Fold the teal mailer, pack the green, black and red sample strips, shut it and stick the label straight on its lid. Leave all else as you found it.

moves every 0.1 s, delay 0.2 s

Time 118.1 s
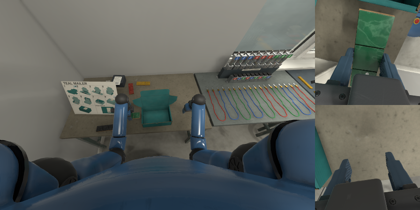C558 R562690353498598519599500510064e556654265 L453690343500600500511500401049e449652266

L551499506
L551499507500501500500
L551499507
L550499506
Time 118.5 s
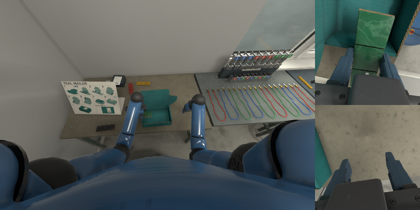C558 R562690353498598519599500510064e556654265 L473690345500600500511500401049e454651270

L546500505500500499500
L528499503
L509499501
hold
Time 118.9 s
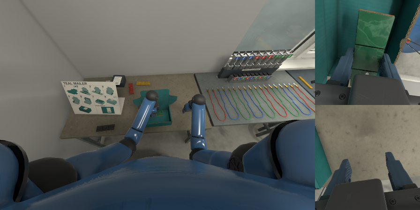C558 R562690353498598519599500510064e556654265 L494690348500600500511500401049e462647276

L499499500
hold
hold
L502520500
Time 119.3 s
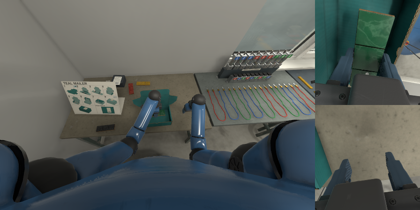C558 R562690353498598519599500510064e556654265 L497690348500600500511500401049e463647277

L504541501
L504549500
L503546500
L502534499
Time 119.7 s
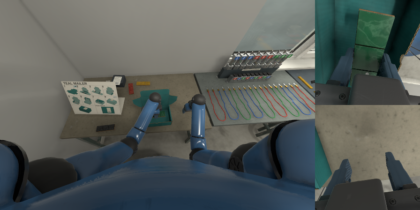C558 R562690353498598519599500510064e556654265 L498699349500600500511500401049e463647277

L501520499
L501509500
hold
hold
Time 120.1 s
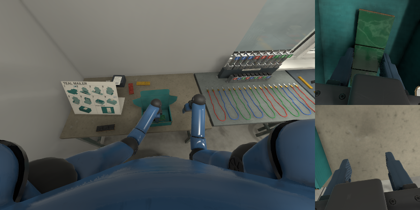C558 R562690353498598519599500510064e556654265 L499715348500600500511500401049e464647277

hold
L500499499500500500535
hold
hold
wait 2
